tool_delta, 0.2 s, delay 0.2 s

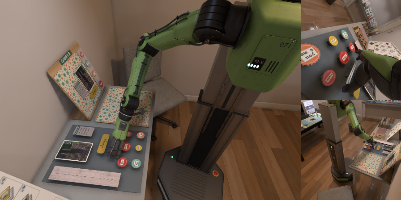R -142 734 453, -43 90 6, -2 5 -100, 96, tips 15 6 124, 27 143 97, 4 132 119, -16 133 108. Base. Camera 761, 3 69 72, 100 -4 0

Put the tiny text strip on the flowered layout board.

R499505501500498500500t500500500i500500500m500500500r500500500 B500500500
